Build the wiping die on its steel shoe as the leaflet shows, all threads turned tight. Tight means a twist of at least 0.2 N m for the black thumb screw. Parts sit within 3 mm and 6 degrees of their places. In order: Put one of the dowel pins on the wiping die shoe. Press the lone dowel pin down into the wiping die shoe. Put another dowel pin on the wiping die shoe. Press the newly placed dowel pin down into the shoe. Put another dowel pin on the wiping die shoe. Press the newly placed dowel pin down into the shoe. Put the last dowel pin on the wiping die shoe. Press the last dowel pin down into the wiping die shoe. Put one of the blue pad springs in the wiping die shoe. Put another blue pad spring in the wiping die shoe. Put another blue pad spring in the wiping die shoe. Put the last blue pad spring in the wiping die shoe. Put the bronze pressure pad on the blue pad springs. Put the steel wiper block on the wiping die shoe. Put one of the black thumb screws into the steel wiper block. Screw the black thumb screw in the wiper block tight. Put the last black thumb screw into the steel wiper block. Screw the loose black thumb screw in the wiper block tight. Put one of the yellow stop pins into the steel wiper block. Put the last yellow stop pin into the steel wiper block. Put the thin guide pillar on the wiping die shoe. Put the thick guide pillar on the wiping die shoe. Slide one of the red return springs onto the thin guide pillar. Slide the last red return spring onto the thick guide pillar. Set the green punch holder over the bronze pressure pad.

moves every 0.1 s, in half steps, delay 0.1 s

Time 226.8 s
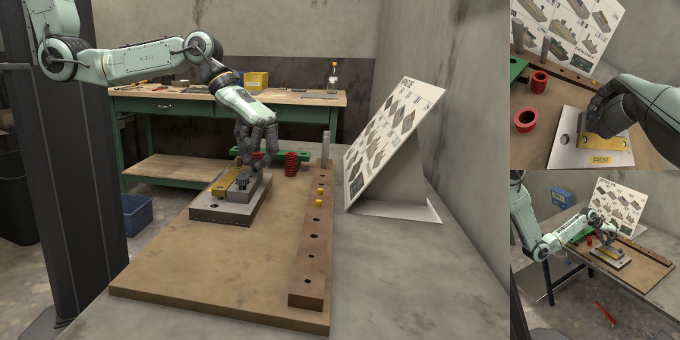C520 R503559428500600500582500443017t520537649i532573650m508573649r487552568e391508458

R500500500500562500500
R502500499498564501500t503513496i498492497
R502500499498570501500
R499500498501576502500
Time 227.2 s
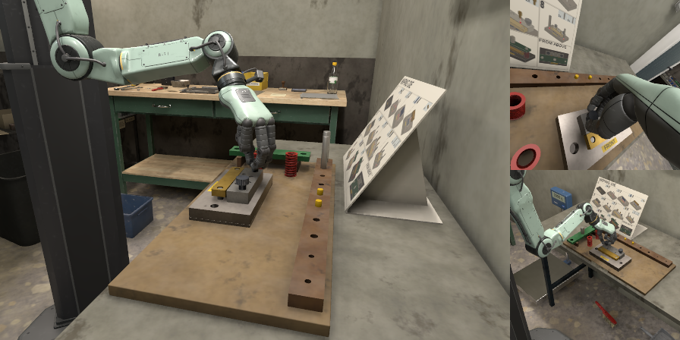C520 R503559428501600500541499409017t520536649i532572650m508573649r487552568e402506460

R499500498501580502500
R502500499501584502500
R502498499501586502500
R499498498501584502500
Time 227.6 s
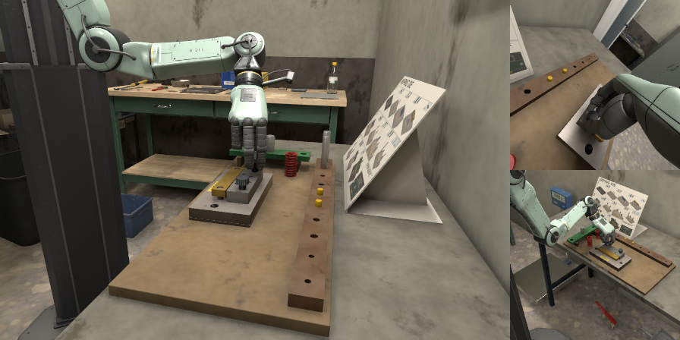C520 R503559428501600500487500401017t520536648i531572650m508573649r487552568e416501460

R499498498501568502500t502509498i499496499m500498499
R499498498501522502500t500502500i500499500m500499500
R499500498503476501500t500499500i500501500m500501500
R499500498502444499500
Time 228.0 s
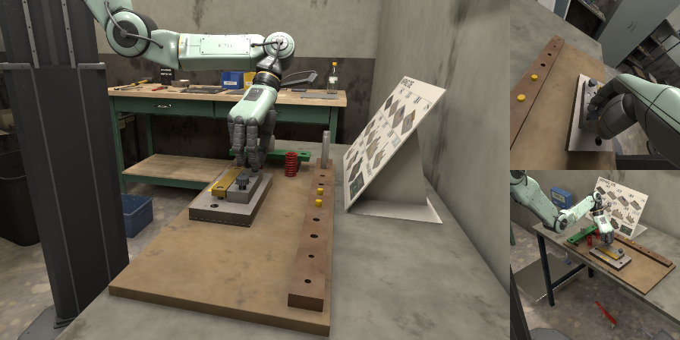C520 R503559428500600499447499415018t519536649i531573650m508573649r487552568e430494459

R500502500500424500500t500499500i500501500m500501500
R500502500500416500500i500501500m500501500
R498502501500414500500t500497500i500504500m500504500
R498502501500418500500t500495500i500507500m500507500r500498504
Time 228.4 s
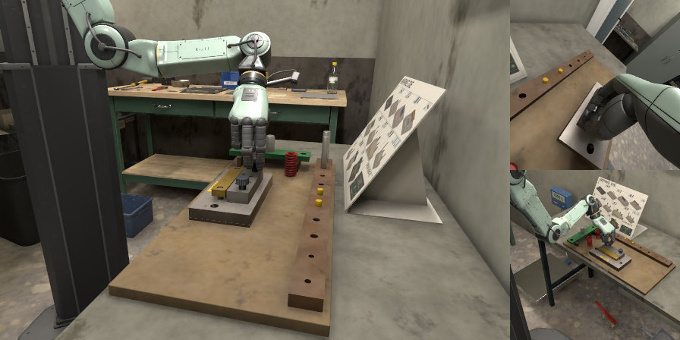C520 R503559428500600500495500400022t520533649i532574650m508574650r487552568e415502460

R497500499501424497500r500497508
R500500500501428497500t500499500i499504500r500497508
R500502500501432497500t500501500r500499506
R500502500502436499500t500502500r500499504
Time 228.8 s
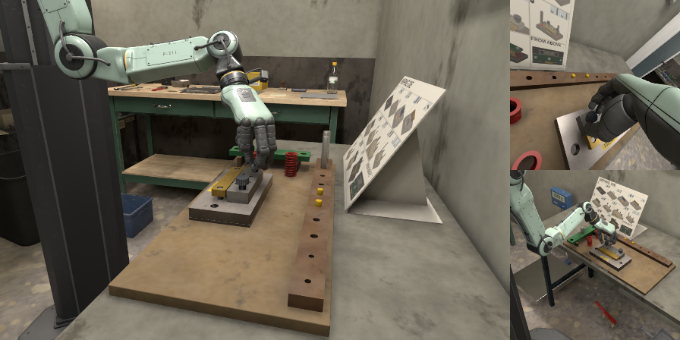C520 R503559428499600500552500414033t520529649i531580650m508581650r487549575e398507459

R500500500502440499500r500500503
R500500500501442497500
R498500501501444497500r500500501
R498500501502446499500
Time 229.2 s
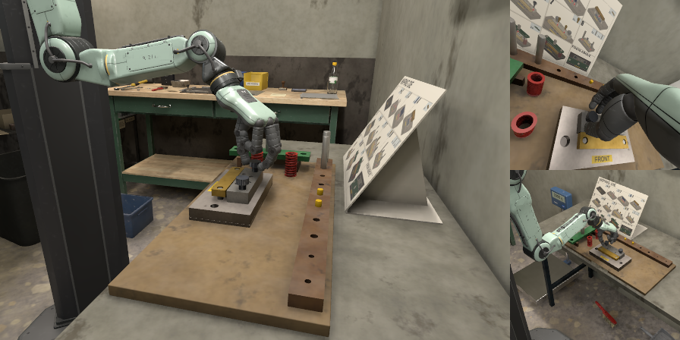C520 R503559428500600500585500447031t520531649i530581650m508581650r487549579e391508458

R500500500500446500500
R502500499500446500500
R502500499502446499500
R500500500502444499500
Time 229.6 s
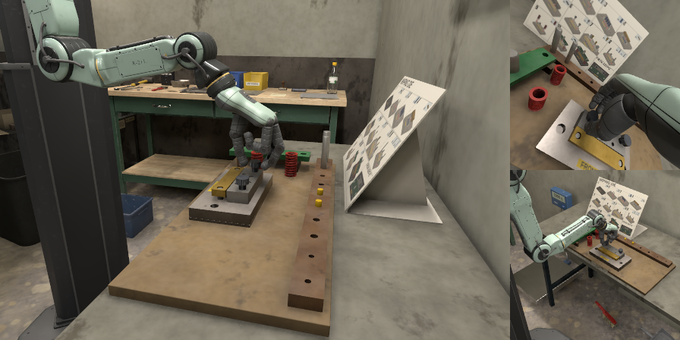C520 R503559428500600499599500486031t520531649i530581650m508581650r487549579e392508455

R499500498500442500500
R499500498500440500500
R500500500500436500500
R500500500501430502500
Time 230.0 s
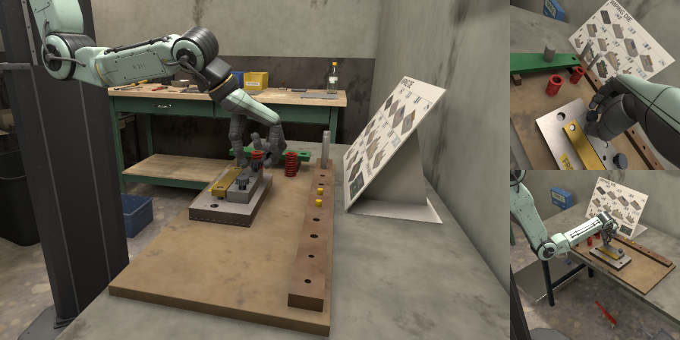C520 R503559428500600499595500530031t520531649i530581650m508581650r487549579e398506451

R500500500501426502500
R499500498501422502500
R500500500501418502500
R502500499501416502500
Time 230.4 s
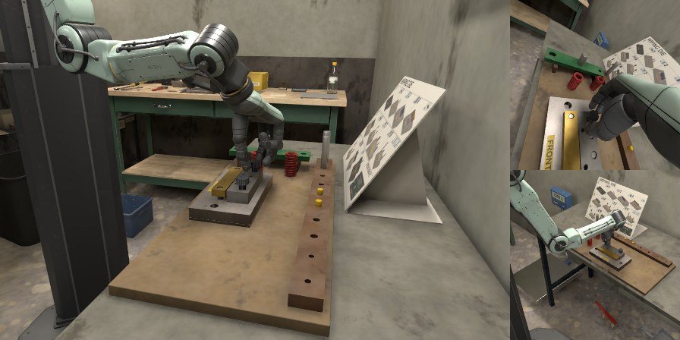C520 R503559428501600499564500577031t520531649i530581650m508581650r487549579e411501442

R500500500501414502500
R500498500501416502500
R500498500499418503500
R500498500499420503500
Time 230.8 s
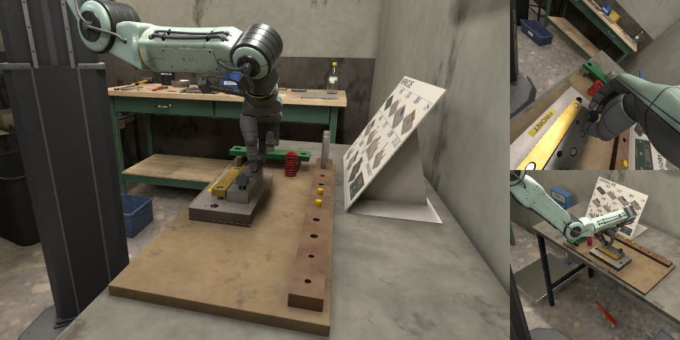C520 R503559428501600501505499600031t520531649i530581650m508581650r487549579e430490434

R498498501499422503500
R498498501498424501500t500504500i500497500m500497500
R498500501498426501500t500506500i500495500m500495500
R498500501496440502500i500495500
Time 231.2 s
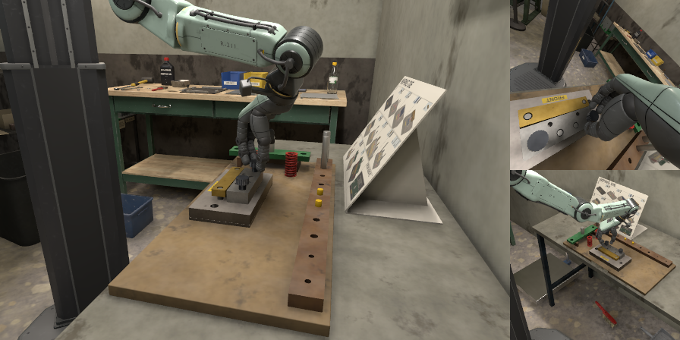C520 R503559428501600501448500585030t520532649i530580650m508581650r487549579e447476433

R500498500496468502500t499505500i500495500m500495500
Rt499500500i500495500m500495500
Ri500494500
Rt500504499i500499500m500500499
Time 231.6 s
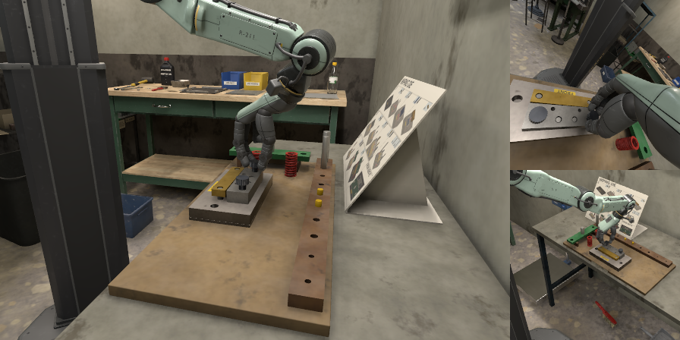C520 R503559428500600500426500567020t520536649i531575650m508575650r487549579e454468435

R500500500500516500500t501516496i499495498m500496498r500500498
R502500499500548500500t503530490i498489496m499489495r500500496
R500500500500570500500t504537484i497483493m499484492
R498500501500578500500t503532487i497485494m499486493r500500496
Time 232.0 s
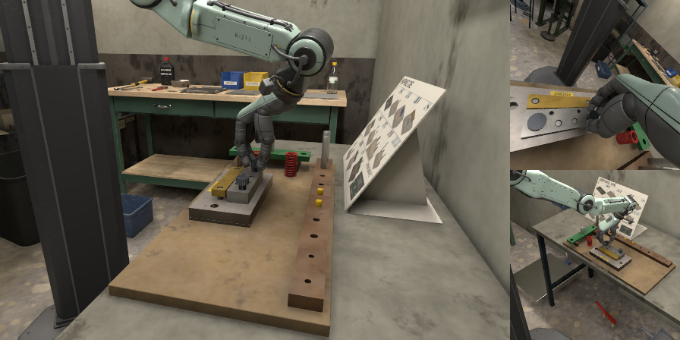C520 R503559428500600500439500579017t520538649i531573650m508575649r487549577e450472434

R498500501502580499500t504534486i497483493m499484493r500500497
R499498503501580497500t504538483i497481492m499482492r500500497
R499498503499582498500t505539482i497480492r500501497
R501500502500586500500r500501497
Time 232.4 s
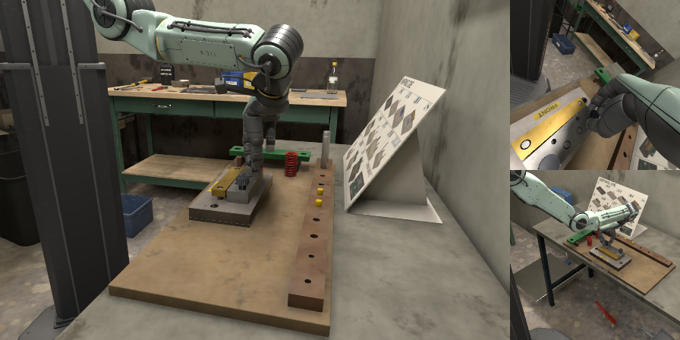C520 R503559428500600500495500600015t520539648i531573650m507574649r487549573e434487434

R501500502500586500500r500501497
R501498502499586498500r500501497
R501498502499586498500
R503498501499582498500
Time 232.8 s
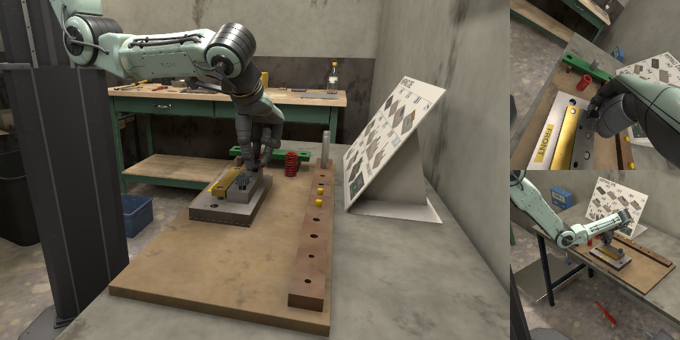C520 R503559428499600500557501582015t520539648i531573650m507574649r487550569e415500440

R503498501499576498500r499502499
R503498501499572498500
R502498499497568499500
R504498498497564499500
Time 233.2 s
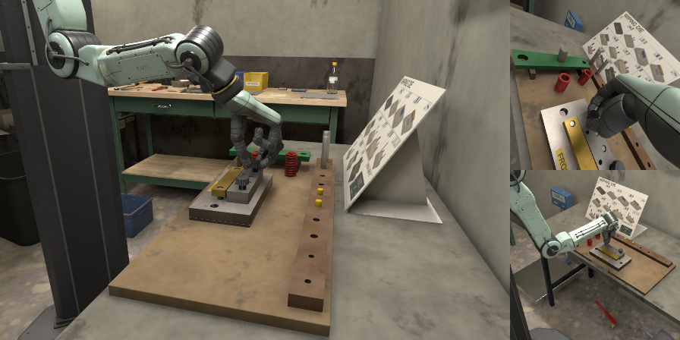C520 R503560428499600501595500530015t520540648i531573650m507574649r486552567e397507451

R504498498497558499500
R504498498499556498500
R504498498499556498500
R504498498497556499500
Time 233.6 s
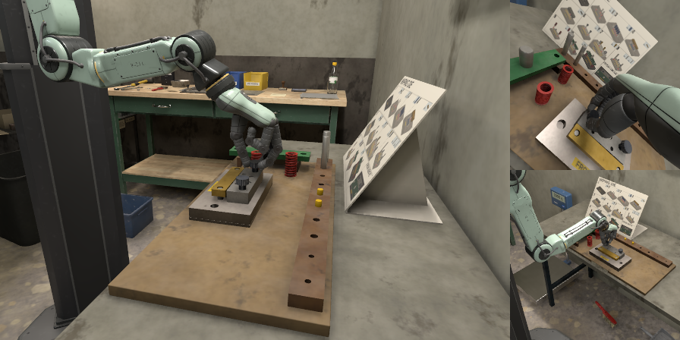C520 R503560428500600501600500490015t520539648i531573650m507574649r486552567e392508455

R503498497498556501500
R503498497498556501500
R503498497498556501500
R502498495498558501500i496481492m500481491
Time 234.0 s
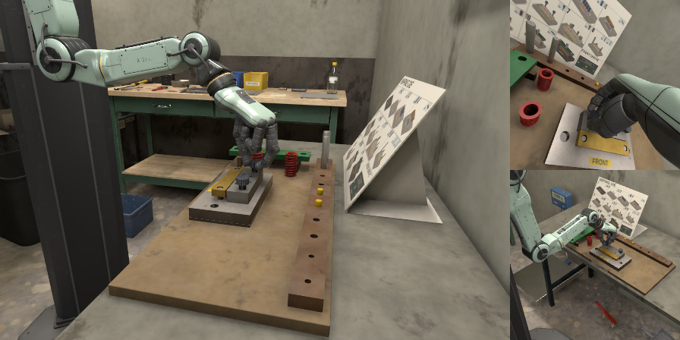C520 R503560429500600501587500450015t517540648i531572650m507574649r486552567e390508458

R501498493498562501500t511539482
R499498494498566501500
R499498494499558503500
R497498493499532503500t516539482m498479490
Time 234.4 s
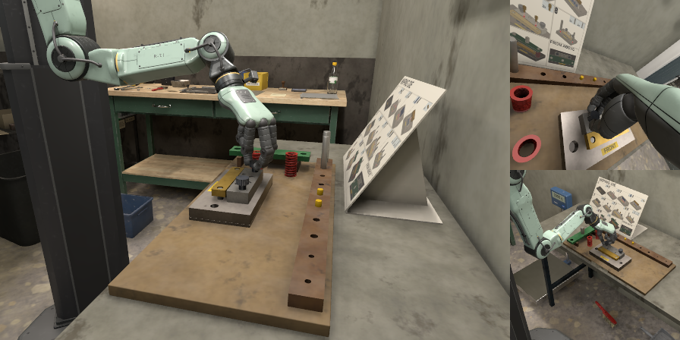C520 R503560429501600500556500417014t512540648i531570649m509576650r486552567e396507459

Rt519540482i496485494m498478490
R494496492
Rt521540481m497477489
Rt513525491i498491496m497486494
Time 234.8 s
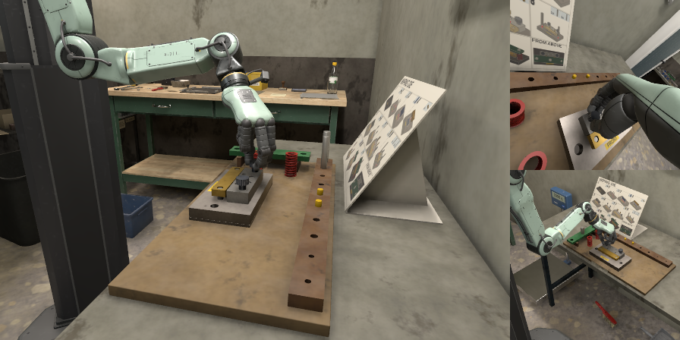C520 R504560429501600500545499411014t510540647i531569649m510576650r486552567e400506459

Rt502505499i500498499m499497499
Rt499500500i501500500m501500500
Rt499500500i500501500m501501500
Rt500501499m501501500
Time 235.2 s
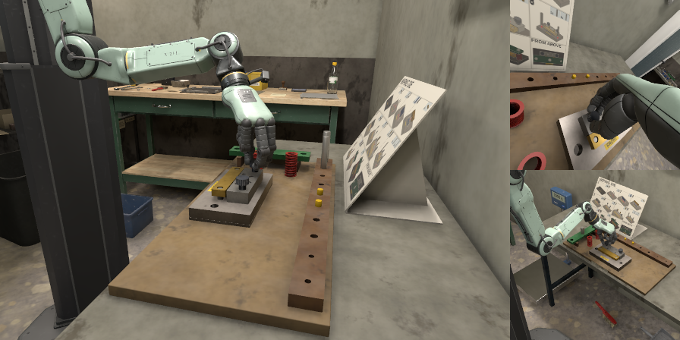C520 R504559429501600500544499410017t510537648i532570649m509576650r486552567e400506459

Rt500501499i499501499m500502500
Rt500498499i499503499m500505500
Rt505493500i499508500m499507500r500498505
Rt508493501i499510501m499505500r500499506
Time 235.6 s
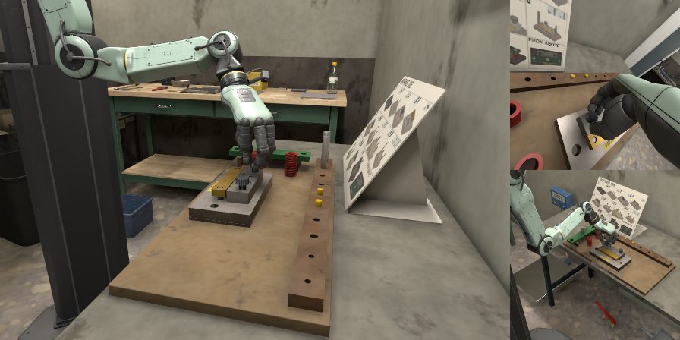C520 R503559428500600500544500410021t510536648i531573649m510579650r486552567e400506459

Rt508496501i500507501m499502500r500499506
Rt505500501i500502501m499499500r501499506
Rm499498500r501498505
Rr501498505
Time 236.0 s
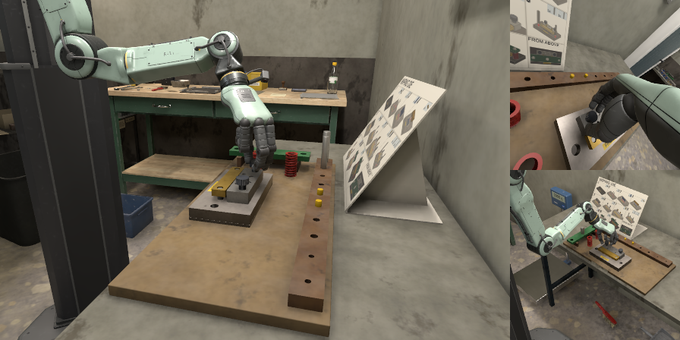C520 R503559428500600500544500410033t518530649i531582650m508583650r486550576e400506459

Rr500499503
R500494500
R500482500
R500474500
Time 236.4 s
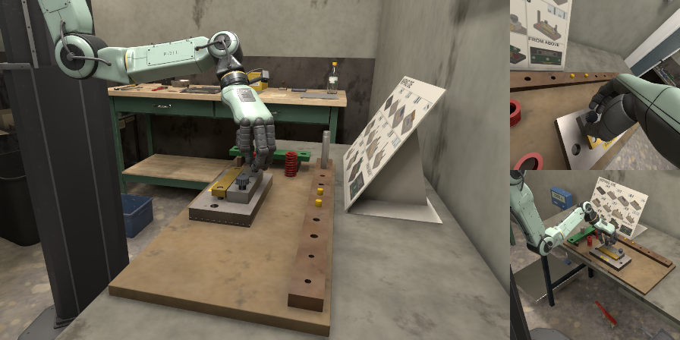C520 R503559428500600500544500410032t519531649i531581650m508582650r487549579e400506459

R500472500
R500478500
R500488500
hold
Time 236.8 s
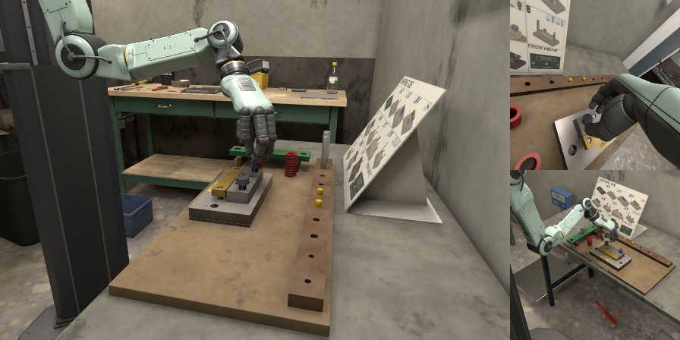C520 R503553428500600500544500410032t519531649i531581650m508582650r487549580e400506459

hold
R500500500
Rt501497501i500505501m500497499
Rt500486502i497518503m499484487
Rt500470502i496533502m499472465
Rt500464499i492534498m500477455
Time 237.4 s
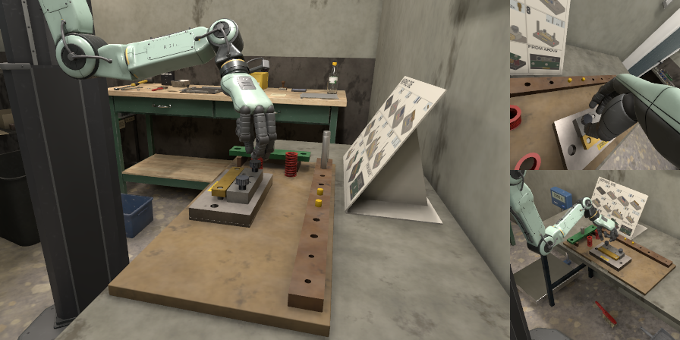C520 R503553428500600500544500410040t519523650i529593653m507571642r487549580e401506459

Rt500470496i493526495m501489457
Ri493512496m501496477
hold
Rt500497499m500499495
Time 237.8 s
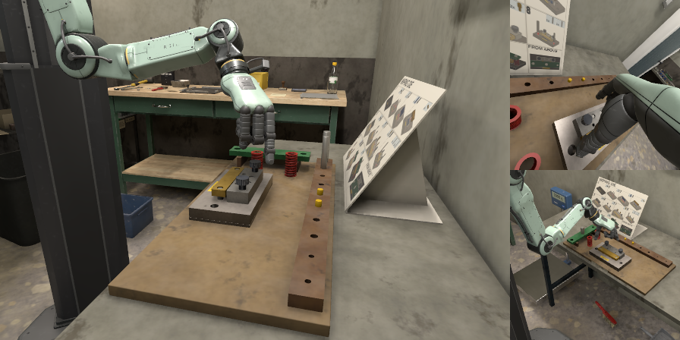C520 R503553428500600500544500410079t519490648i521623649m508553595r487549580e401506459

Rm500501496
Rt500504501i500499500
R511504495500496500500t500509501i500496501
R528508489500488500500t500512501i500493501
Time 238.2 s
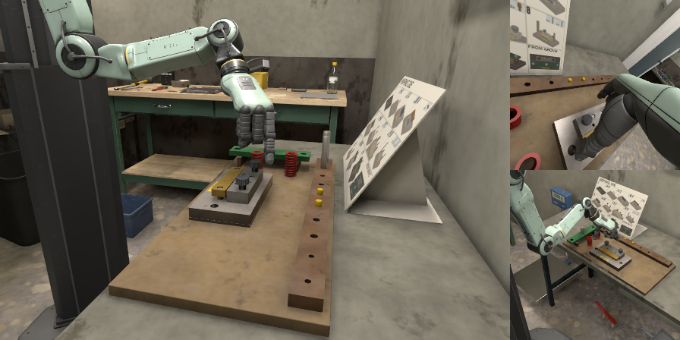C520 R503553428500600500544500410082t519488647i519624649m508552590r487549580e401506459

R541512483499482498500t501512501i500491501
R546514481499480498500t500511500i500490500
R548514480499478498500t500511500i500490500
R548514480499478498500t500512500i500490500
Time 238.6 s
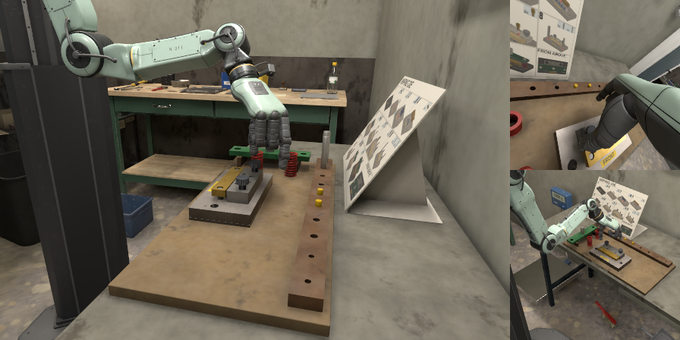C520 R511555425500600499554499416062t520502649i520614650m508553590r487549580e406505458

R548512480499478498500t500512500i500489500
R546514481499478498500t500511500i500489500
R548514480498478496500t500510500i500489500
R548514480498478496500t500509500i500489500
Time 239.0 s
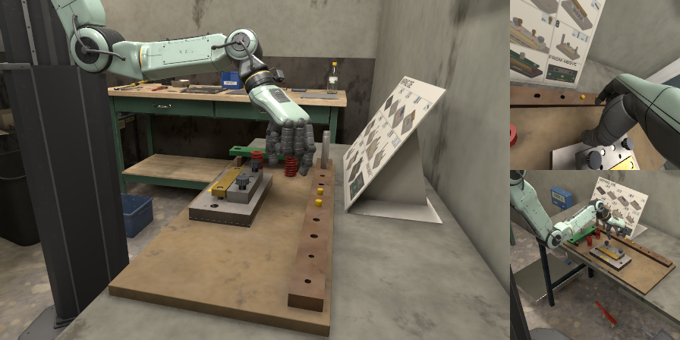C520 R522559420500600499568499426041t519516649i520600650m508553590r487549580e413502455

R548514480499478498500t500508500i500489500
R546514481499478498500t500509500i500489500
R543512483498480496500t500509500i501489500
R539510484498484496500t500509500i501489500
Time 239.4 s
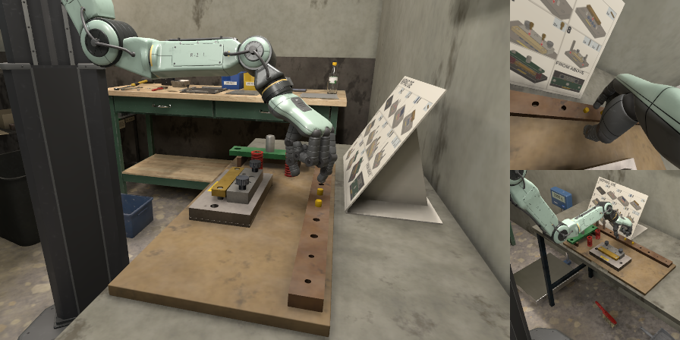C520 R533562416501600498579498439024t519527649i520587650m508552590r487549580e421498451

R524506491499490498500t501505499i501493499m500500499r500500499
R509502496t500499500i499500500m500500499r500500501
Rt500501500i500499500m501500500r500500501
Rt500506499i500495499m500500499r500499500
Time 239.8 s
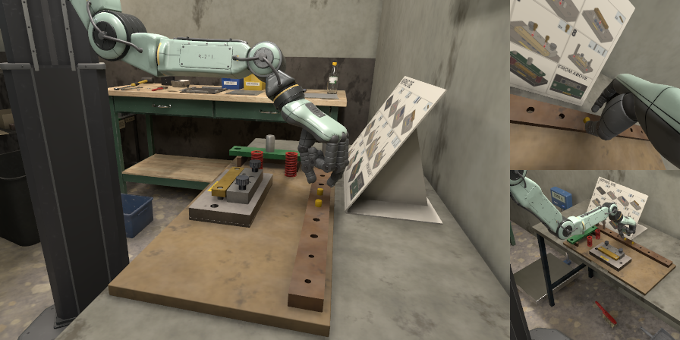C520 R538564414502600498584497446012t520534648i521577649m508552589r487549579e426495448

R498500501t502523493i503478493m500500497r500500497
Rt500501500i500500501m499500500r500500499
Rt500504499i500498499
R501500502t499489504i498511504m500500502
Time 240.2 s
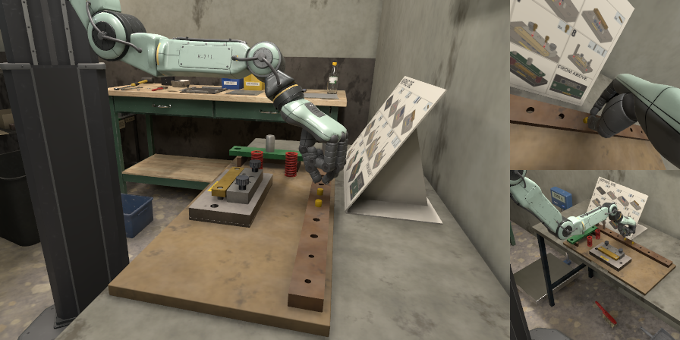C520 R538564414503600498584496446000t521547645i523565647m508553587r487548578e426495448

R499500503r500500501
Ri499506502
hold
Rt500499500
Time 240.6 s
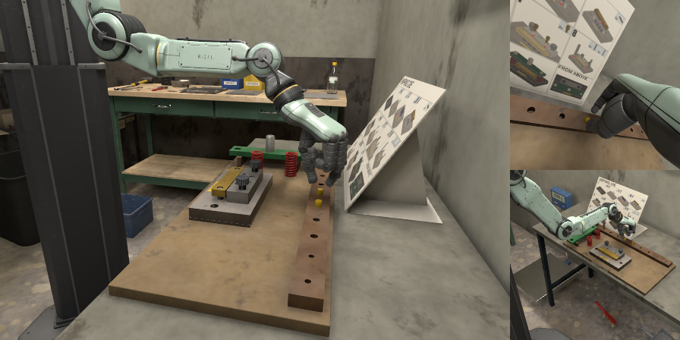C520 R538564414503600498584496446009t519536649i521576650m508553589r487548580e426496448

R500502500
R500512500500498500500
R500522500t500504500i500497500
R497524499t500506500i501494500
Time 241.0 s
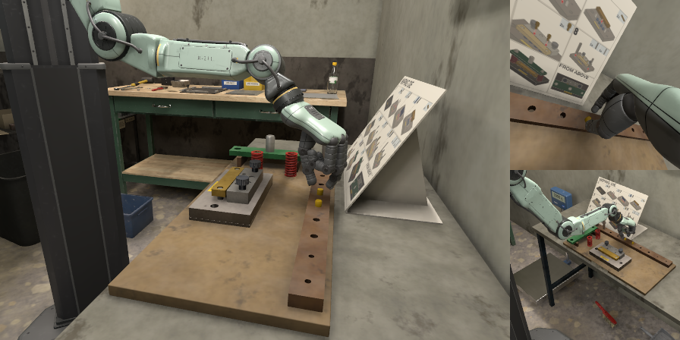C520 R538566414503600498584496446009t519536649i521576650m508553589r487548580e426495448

R497518499t500506500
R498510501t500506500i501494500
R500502500t500504499i500496499
Rt501508497i501492497m500500497r500500497
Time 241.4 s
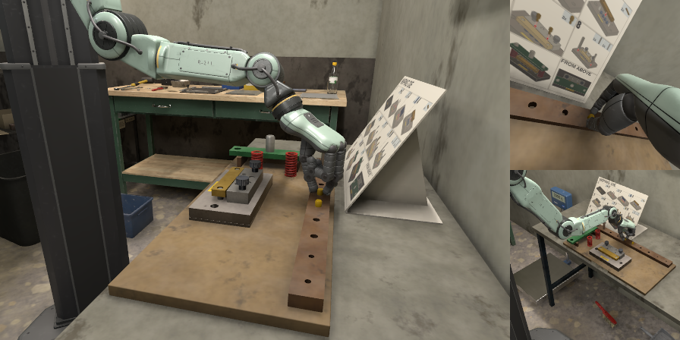C520 R538568414503600498584496446001t519542649i522571651m508553589r487548580e426495448

Rt501511496i501489496m500500496r500500496
R500502500i502490496
Rt501512497i502489497m500500496r500500497
Rm500500496r500500497
